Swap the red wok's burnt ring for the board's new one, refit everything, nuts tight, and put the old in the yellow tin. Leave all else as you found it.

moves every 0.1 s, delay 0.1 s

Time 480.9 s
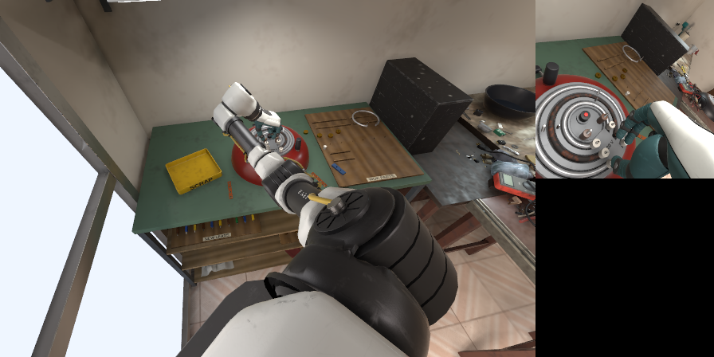C551 R499638412500600500589500546023t515528624i524566625m506566625r490540566l478540559e511606328 E449551

R499511500
R499519500500499500500
R500518499
R500511498
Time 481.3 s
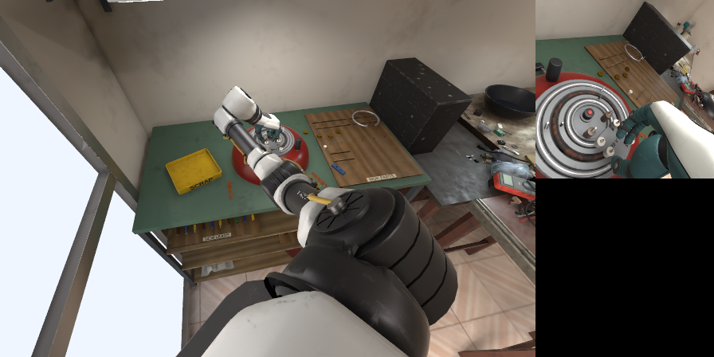C551 R499645413500600500588500547023t515528624i524566625m506566625r490540566l478540559e510606327 E449551

R500503498
hold
hold
R500502499
R500507500
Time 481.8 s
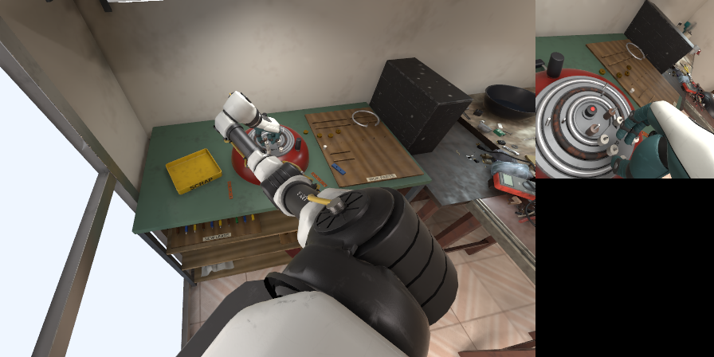C551 R499646413500600500588500547023t515528624i524566625m506566625r490540566l478540559e510607327 E449551

R500510500
R499510499500500500500
R500510498
R500508498
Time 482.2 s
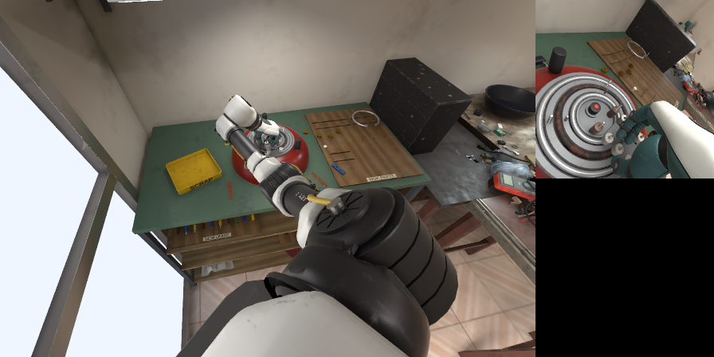C551 R498651413500600500588500547023t515528624i524566625m506566625r490540566l478540559e509607327 E449551

R501504498
hold
hold
R500498499t500504500i500496500m500495500
R500498499500499500500i500491500
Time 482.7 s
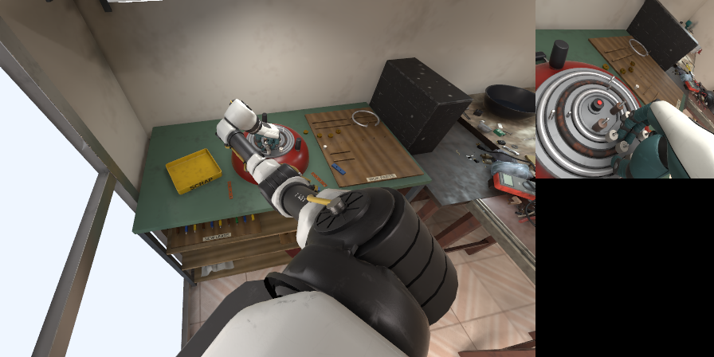C551 R498653413500600500588500547023t515528624i524566625m506566625r490540566l478540559e509607327 E449551

Rt500504500i500496500m500495500
R500498498500500500500t500504500i500496500m500495500
Ri500498500
Rt500504500
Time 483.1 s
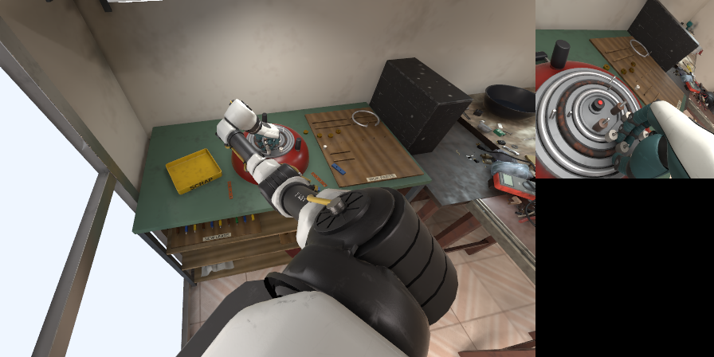C551 R498653413500600500588500547011t515533624i524559625m506559625r490540566l478540559e509607327 E449551

Rt500502499
Rt500506498i499498499m500496498r500500498l501500499
Rt500507498i499497499r500500497l501500497
Rt500507498m500495498r500500497
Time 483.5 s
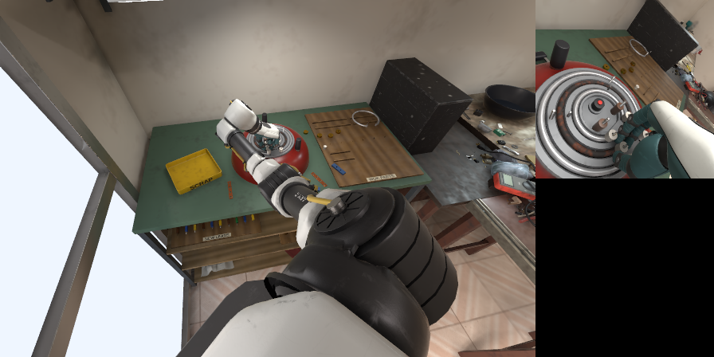C551 R498653413500600500588500547007t516535624i524557625m506558625r490540565l479540559e509607327 E449551

Rt500509497i499496498m500495497r500500497l500500498
R501498498503500500500t501510496i499495498m500494497r500500497l500500498
R500497497509500499500t500511496i499495498m499493497r500500497l500500498
R500497496514500498500r500500497l501501498
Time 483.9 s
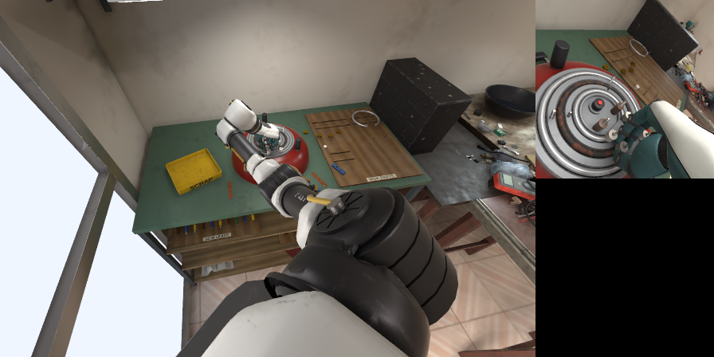C551 R499653413500600502588499547006t516536623i523557624m506557625r490540561l479540555e510609325 E449551

R500497495516500498500r500501497l500501498
R500497495515500499500l500501498
R500497496513500499500
R500494498509500500500r500501498l500501498
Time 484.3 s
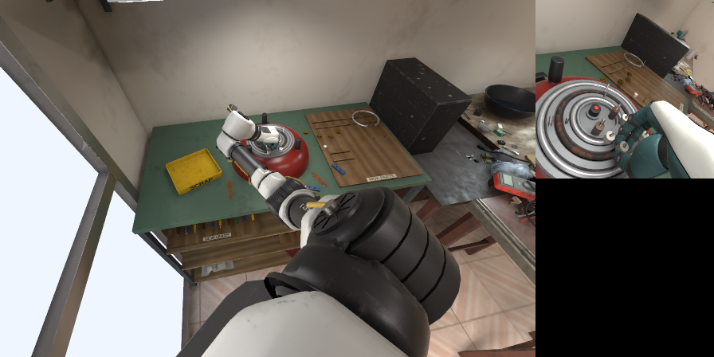C551 R498652413502597523588487545005t515536623i523557624m505557625r490541558l479541553e515616319 E449551

R500489499503500501500
R501484500498500502500
R501481501494500502500t500510497r499501499
R500478500494500502500
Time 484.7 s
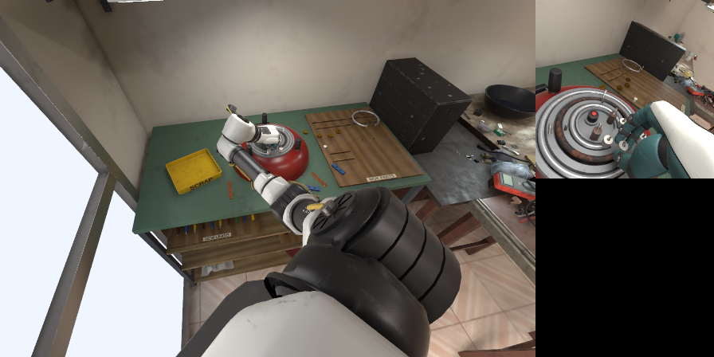C551 R499649413501597526588487545005t516537623i524557625m505557625r490542556l478542551e516615320 E449551

R499475499495500501500t500510497i499493498r499502499
R499473498t499511496i498491497m500492496
R500472498t499509497i498493497m501494497r500501500
R501474499500498500500t499510497
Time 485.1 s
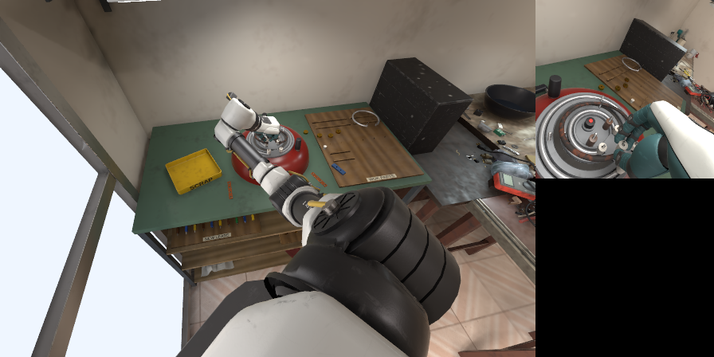C551 R498640413500598520588491546005t516537623i524557625m505557625r490543556l478542551e516612324 E449551

R501477499499495499500t500512496i499492497m500493497
R498480499499491498500t500515495m499492497
R494481498499488498500t500516494i498491497
R488486496498485498500m500491496
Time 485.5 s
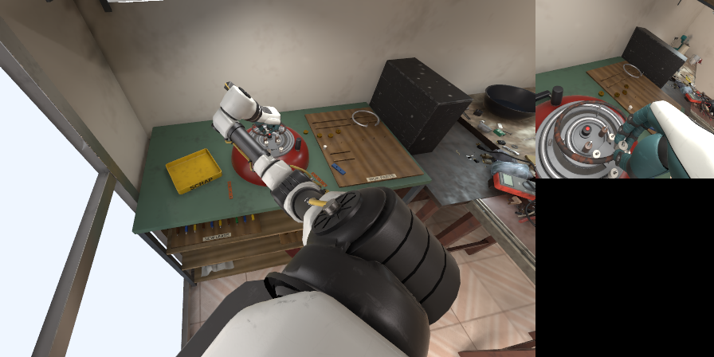C551 R498631413499598518584490554005t515537623i524557625m506557625r490543556l478542551e517611325 E449551

R481491494498484498500
R475496493498483498500
R474498494498483498500
R474498494498483498500
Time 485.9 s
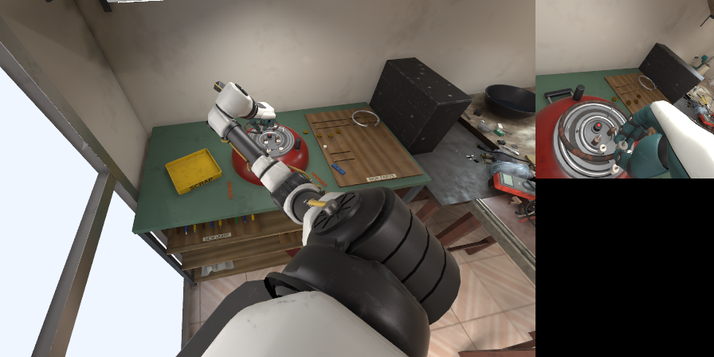C551 R490629411499599515569490571005t515537623i523557625m506557625r490543556l478542551e515612323 E449551

R475498494499484498500
R475498493499484499500
R475498493498484499500
R474497493498484499500
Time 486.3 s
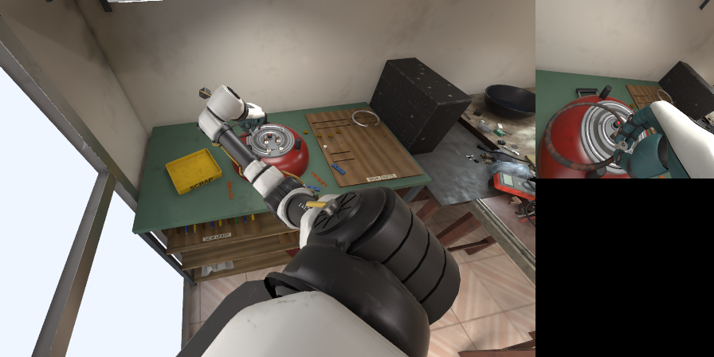C551 R480629409498599512551491586005t515537623i523557625m506557625r490543556l478542551e511613321 E449551

R474497494499483499500
R474498494499483500500
R475498494499483500500
R475498493498484500500
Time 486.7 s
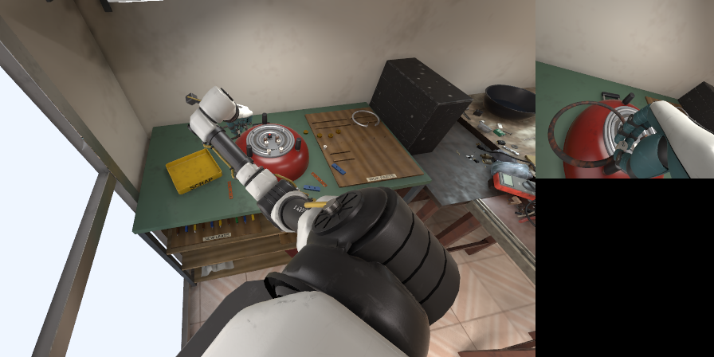C551 R469629407497600509529492595005t515537623i523557625m506557625r490543556l478542551e507614319 E449551

R475498493498484500500
R475497493499484500500
R475497494499483500500
R475497494499483500500
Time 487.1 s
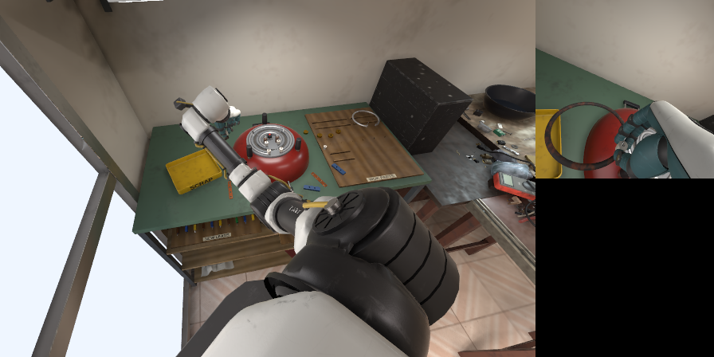C551 R459629405496600506507495600005t515537623i523557625m506557625r490543556l478542551e503613318 E449551

R475497494498483500500
R474497493498484500500
R475496493499484501500
R475497493499484501500
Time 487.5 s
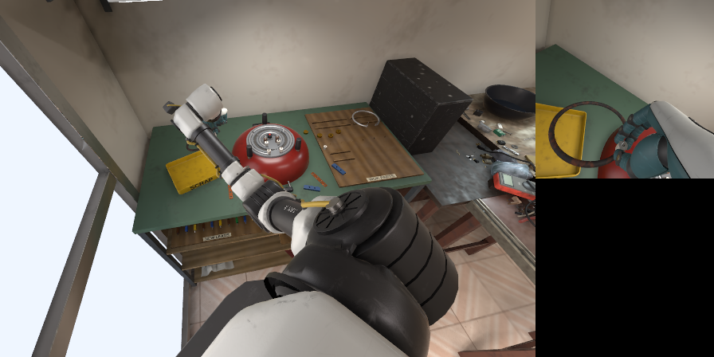C551 R448628403496600502483497599005t515537623i523557625m506557625r490543556l478542551e499612318 E449551

R475496494499483501500
R476495494499485501500
R481495495499487501500
R487496496499491501500
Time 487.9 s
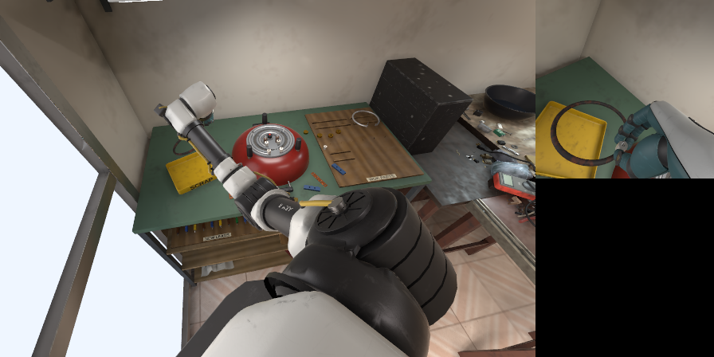C551 R439628401495600499462499593005t515537623i523557625m506557625r490543556l478542551e494609318 E449551

R494497497
hold
hold
hold
